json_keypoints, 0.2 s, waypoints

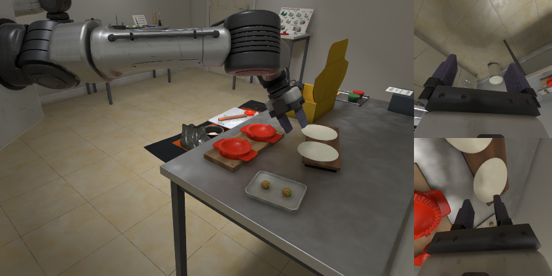R 264 -785 92, -30 -49 -82, -42 -70 57, 40. L 447 -35 237, 0 0 -100, 0 -100 0, 94. Base. Camera -488 -551 442, 88 3 -47, 5 -100 1
{"right": {"points": [300.1, -726.3, 190.4, 277.0, -764.0, 74.8, 251.5, -806.3, 109.5]}, "left": {"points": [447.4, -34.6, 357.2, 447.3, -91.6, 237.2, 447.3, 22.4, 237.2]}, "base": [0.0, 0.0, 0.000]}

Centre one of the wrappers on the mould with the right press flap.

{"right": {"points": [298.7, -729.5, 176.0, 273.4, -770.8, 63.4, 252.3, -805.9, 92.1]}, "left": {"points": [447.5, -34.6, 357.2, 447.4, -91.6, 237.2, 447.4, 22.4, 237.2]}, "base": [-0.1, -0.1, 0.000]}
